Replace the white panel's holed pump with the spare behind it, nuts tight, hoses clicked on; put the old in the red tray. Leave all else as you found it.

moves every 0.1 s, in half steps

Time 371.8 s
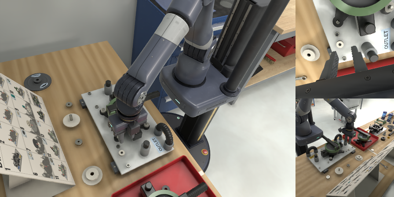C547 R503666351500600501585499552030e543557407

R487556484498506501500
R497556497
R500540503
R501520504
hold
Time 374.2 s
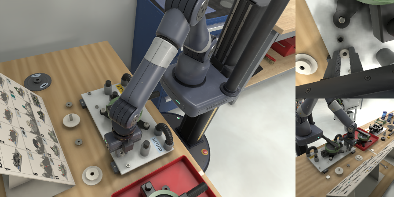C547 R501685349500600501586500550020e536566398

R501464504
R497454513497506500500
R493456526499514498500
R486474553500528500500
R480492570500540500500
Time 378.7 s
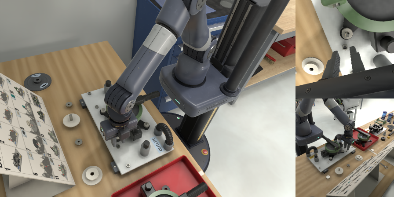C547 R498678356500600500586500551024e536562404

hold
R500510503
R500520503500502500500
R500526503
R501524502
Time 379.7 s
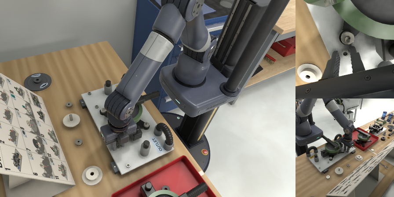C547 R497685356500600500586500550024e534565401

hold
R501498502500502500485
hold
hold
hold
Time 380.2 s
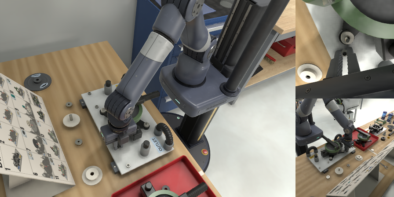C547 R498685356500600500587500550013e534565401

hold
R500498503498500501496
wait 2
R501500502
R501496502
R501484502
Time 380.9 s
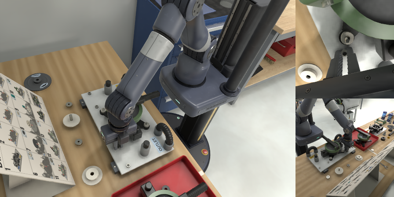C547 R498685356500600500587500550012e534565402

R501470502500498500500
R501458504500492500500
R499454506500482500500
R499468511500456500500
R498486517500430500500
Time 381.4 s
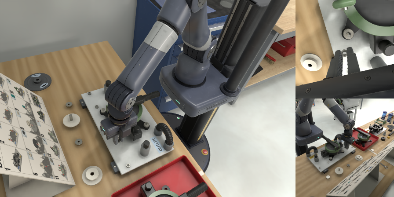C547 R497676357500600500577500564012e537560406

R499498521500416500500
R498500520500412500500
R499500521500408500500
R499500521500408500500
R498498520498408501500
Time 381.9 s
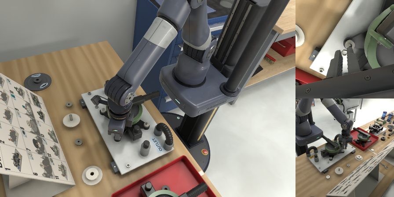C547 R497676362500600500504500600012e537559408

R499500518498416501500
R500500516500436500500
R500498510500456500500
R499498506500478500500
hold
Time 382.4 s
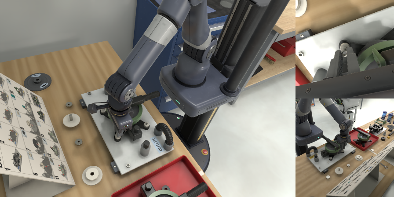C547 R497676365500600500453500588012e537558410

hold
hold
R501502502
R501506502
R501508502
R501508502
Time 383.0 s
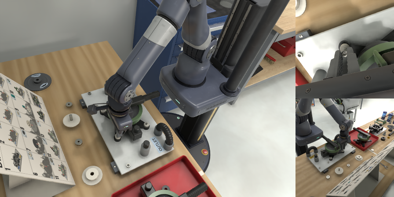C547 R497677365500600500453500588012e537558409

R501506502
R500506503
R500506503
R500508503
hold
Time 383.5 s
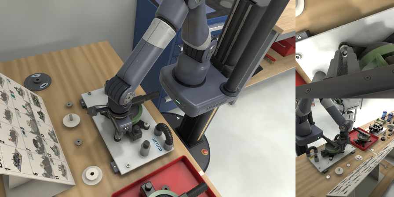C547 R497680364500600500453500588012e536559408

R500500503
hold
hold
R500500503500548500500
R500500503500596500500
R500500503500612500500
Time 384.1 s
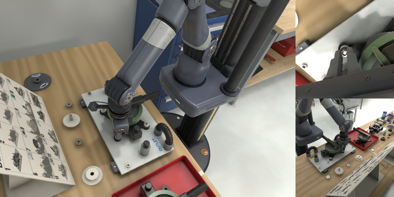C547 R497680364500600500487500599012e536559408

R500500503500614500500
R500500503500616500500
R500500503502616499500
R500500503502616499500
R500500503502616499500
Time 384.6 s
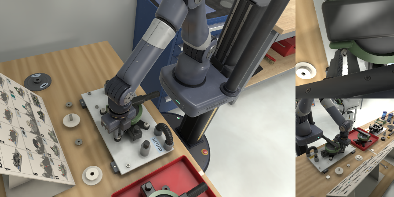C547 R497680364500600500581500558012e536559408

R500500503500616500500
R500500503501616502500
R500500503502614499500
R500500503502614499500
R500500503500614500500
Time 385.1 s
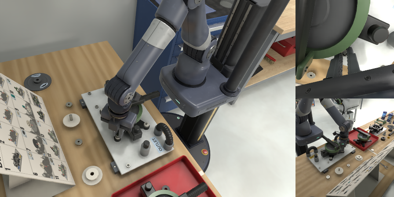C547 R497680364500600500593500464012e536559408

R500500503500614500500
R500500503500616500500
R500500503500616500500
R500500503500614500500
R500500503502614499500
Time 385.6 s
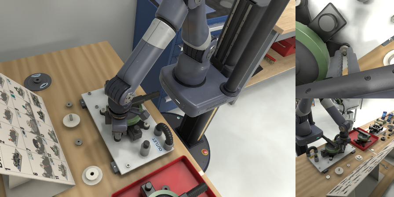C547 R497680364500600500512500401012e536559408

R500500503502616499500
R500500503500616500500
R500500503501614502500
R500500503500616500500
R500500503500614500500
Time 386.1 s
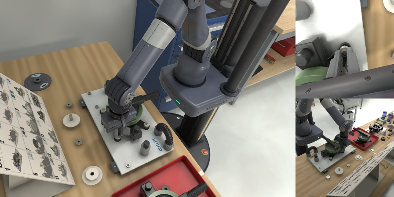C547 R497680364500600500418500443012e536559408

R500500503502608499510
R500500503502566499505
R501498502500516500500
R501494502498456501500
R500488500498408501500
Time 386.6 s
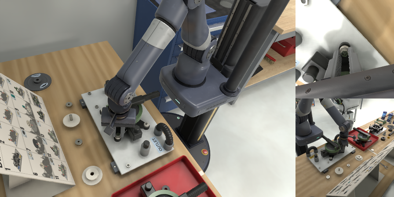C547 R497680365500600500401500488017e536559408

R500488500500386500500
R500494497500384500500
R500498497498386501500
R500498500498386501500
R500498503500386500500
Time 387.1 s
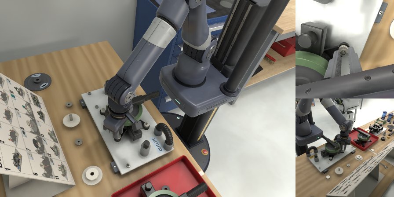C547 R496678364500600500463500407017e536559409

R500500503500384500500
R501500502500386500500
R501498502500386500500
R501498502500386500500
R500498503500384500500
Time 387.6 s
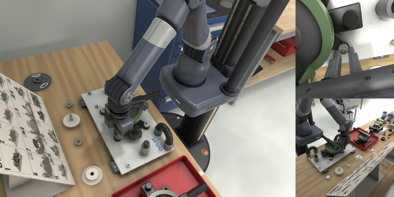C547 R496678364500600500565500424017e536559408

R500498503500384500500
R501498502499384498500
R501498502499386498500
R500500503498384501500
R500500503498382501500
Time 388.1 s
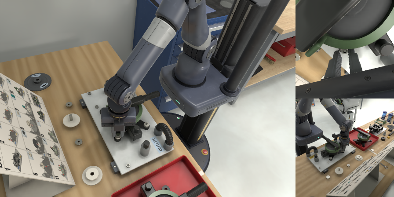C547 R496678364500600500599500512017e536559409

R501498502498384501500
R501498502500386500500
R501498502500384500500
R500500503500384500500
R500498503498384501500
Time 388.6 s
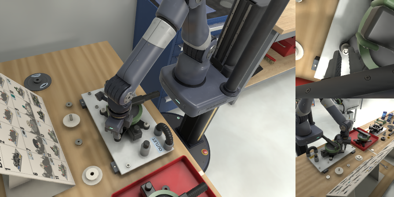C547 R496678364500600500523500597017e536559408

R501498504498386501500
R502500506500392500500
R502506506500434500500
R501510504499476498500
R500508503
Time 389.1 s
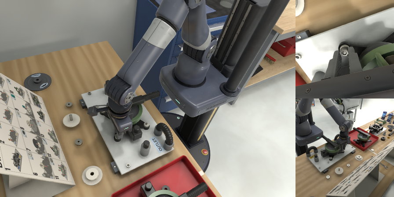C547 R497679365500600500453500588017e536559408

R500502503500500500491
R501500502
hold
hold
R500498503500508500500
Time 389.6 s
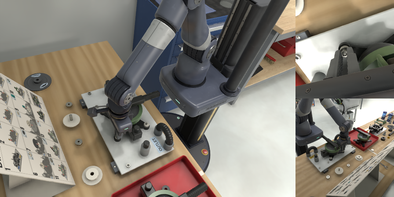C547 R497680364500600500452500588012e536560408

R500498503500550500496
R500498503500592500500
R500498503500610500500
R500498503500614500500
R500498503501614502500
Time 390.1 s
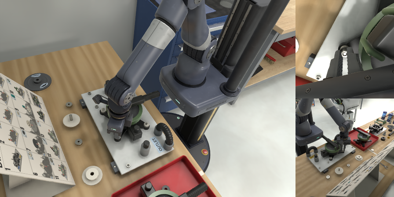C547 R497680364500600500529500596012e536559408

R500498503503616500500
R500498503502614499500
R500498503500614500500
R500498503500614500500
R500498503500614500500
